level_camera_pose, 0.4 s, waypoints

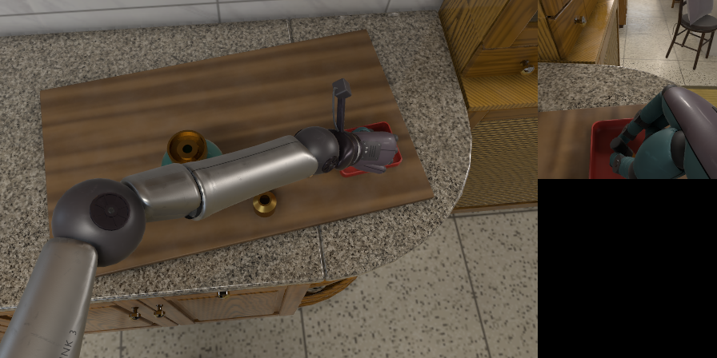R 217 821 437, 10 82 57, 99 0 -16, 5, tips 16 30 124, 17 54 126, 6 45 63, -10 43 56, -22 42 51. Camera 893, 2 92 39, 100 -2 0
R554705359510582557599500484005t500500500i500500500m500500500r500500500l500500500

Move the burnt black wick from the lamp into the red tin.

R554714363509582556599500484000t499507498i500493498m500500502r500499501l501499501
